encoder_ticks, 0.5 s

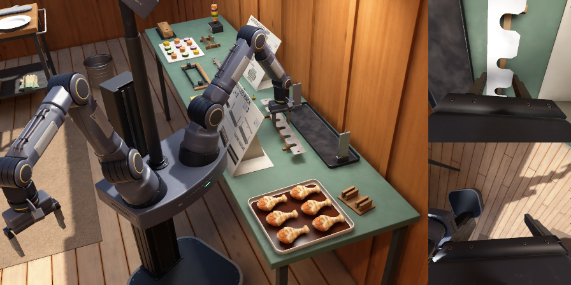R joints 52 -5 -6 85 -11 83 -59, 201 -558 398, 0 0 -100, 0 -100 0, 110. L joints 86 33 1 93 -3 34 -117, 96 646 54, 0 0 -100, -57 -82 0, 56. Torso joints 582. Base. Camera 1113 -782 1247, -58 56 -59, 73 68 -8
2643,1989,1976,3012,1923,2995,1376,110,3024,2425,2055,3103,2008,2437,713,56,582,0,0,2048

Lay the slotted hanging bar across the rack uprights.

2643,1990,1975,3012,1924,2995,1376,110,2944,2334,2046,2999,1995,2640,806,46,583,0,0,2048
